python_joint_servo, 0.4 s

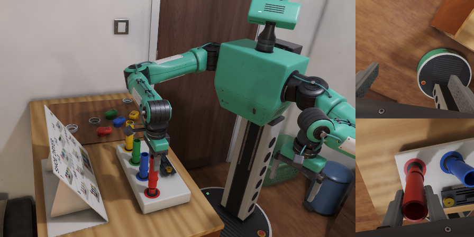R joints 81 14 -79 80 81 -97 85, 634 1 191, -1 1 -100, -35 -94 -1, 31. L joints 59 73 -42 121 92 -110 45, 453 398 280, 0 0 -100, 0 -100 0, 110. Torso joints 678. Base. Camera 1187 579 833, -65 -58 -49, -71 70 11
right.servo_j([1.415, 0.245, -1.382, 1.404, 1.409, -1.685, 1.488])
right.gripper.move(0.031)
left.servo_j([1.034, 1.270, -0.737, 2.118, 1.600, -1.924, 0.787])
left.gripper.move(0.110)
torso.move(0.678)
base.move(0.000, 0.000, 0.000)

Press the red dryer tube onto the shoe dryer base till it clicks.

right.servo_j([1.396, 0.248, -1.387, 1.406, 1.397, -1.670, 1.487])
right.gripper.move(0.000)
